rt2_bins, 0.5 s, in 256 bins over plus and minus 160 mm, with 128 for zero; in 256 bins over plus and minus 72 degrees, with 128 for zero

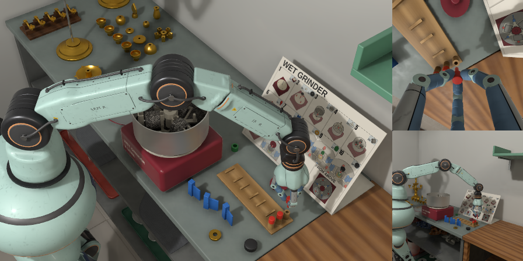R 514 -426 101, 3 -7 -100, 45 -89 8, 11, tips 0 -14 146, 11 7 147, -11 7 146. Base. Camera -258 -1009 1365, 41 55 -73, 80 -60 0

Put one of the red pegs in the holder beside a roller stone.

0 111 169 194 128 128 116 255 128 128 128 128 128 128 128 128 128 128 128 128
